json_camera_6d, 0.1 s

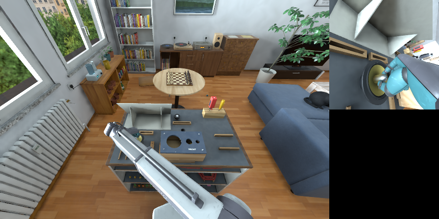R -219 218 912, 21 81 55, 63 -54 56, 1, tips 15 34 121, 16 66 122, 7 33 79, -8 29 72, -17 30 62. Base. Camera 878, 0 -73 -69
{"arm": {"position": [-0.219, 0.218, 0.912], "rotation": [-0.749, -0.224, 0.623, 0.627, -0.542, 0.560], "gripper": 0.001, "thumb": [0.015, 0.034, 0.121], "index": [0.016, 0.066, 0.122], "middle": [0.007, 0.033, 0.079], "ring": [-0.008, 0.029, 0.072], "little": [-0.017, 0.030, 0.062]}, "base": [0.000, 0.000, 0.000]}

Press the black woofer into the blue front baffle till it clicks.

{"arm": {"position": [-0.219, 0.218, 0.912], "rotation": [-0.750, -0.224, 0.623, 0.627, -0.541, 0.560], "gripper": 0.000, "thumb": [0.019, 0.065, 0.104], "index": [0.020, 0.035, 0.111], "middle": [0.007, 0.032, 0.075], "ring": [-0.008, 0.028, 0.067], "little": [-0.016, 0.030, 0.059]}, "base": [0.000, 0.000, 0.000]}
